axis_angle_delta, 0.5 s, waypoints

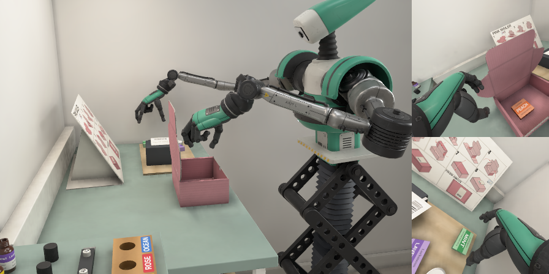R 608 -512 993, 1 0 -100, 100 4 1, 95, tips 15 -8 124, 24 102 125, 6 102 125, -10 40 65, -21 39 59. L 501 212 1074, 8 -38 -92, -98 16 -15, 44, tips 14 -18 124, 24 -76 125, 6 -76 125, -10 -40 67, -21 -39 60. Base. Camera 685 1295 1377, -17 -95 -25, -98 18 -1

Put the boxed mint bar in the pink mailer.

right position: 0.7 -0.9 -7.2; rotation: 0.17 0.05 0.98 0.5; thumb: 0.0 0.0 0.0; middle: 0.0 0.0 0.0; ring: 0.0 0.0 0.0; little: 0.0 0.0 -0.1
left position: 0.0 0.0 0.0; gripper: 4.4; thumb: 0.0 0.0 0.0; index: 0.0 0.0 0.0; middle: 0.0 0.0 0.0; ring: 0.0 0.0 0.0; little: 0.0 0.0 0.0
base: 0.0 0.0 0.0
